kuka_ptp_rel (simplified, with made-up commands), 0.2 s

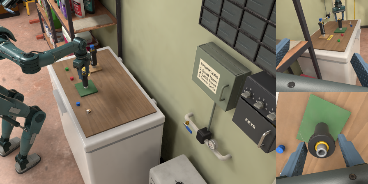R joints 48 98 -54 101 -86 83 -99, 338 -534 123, 0 0 -100, 97 23 0, 56. L joints 25 38 7 98 -57 89 -78, 438 229 277, 7 -99 -7, -91 -4 -41, 110. Torso joints 341. Base. Camera -461 -1615 1142, 57 48 -66, 65 -76 1

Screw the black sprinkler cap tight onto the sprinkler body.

R: PTP_REL {A1 -0.05, A2 -0.06, A3 0.04, A4 -0.08, A5 0.04, A6 0.05, A7 -1.63}
R: GRIP(15.6)
